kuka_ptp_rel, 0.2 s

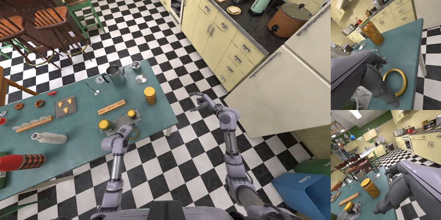R joints 0 18 115 61 -58 31, 503 -172 274, 7 88 -47, 100 -8 0, 90, tips 15 -6 124, 25 99 125, 5 99 125, -11 40 66, -27 38 59. L joints -18 4 110 19 -57 -26, 365 247 54, 0 0 -100, -92 39 0, 96, tips 15 11 123, 26 -104 125, 5 -105 125, -11 -40 66, -27 -38 60. Torso joints 661. Base. Camera 216 -2 888, 37 -1 -93, -3 -100 0

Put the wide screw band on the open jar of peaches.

R: PTP_REL {A1 0.01, A2 -0.06, A3 -0.02, A4 -0.03, A5 -0.01, A6 -0.03}
R: GRIP(90.3)
L: PTP_REL {A1 0.59, A2 -0.11, A3 -4.32, A4 0.74, A5 3.43, A6 -1.91}
L: SET_thumb({thumb_x -0.1, thumb_y -1.1, thumb_z -0.6})
L: SET_index({index_x -0.2, index_y 1.2, index_z 0.2})
L: SET_middle({middle_x 0.0, middle_y 1.8, middle_z 0.0})
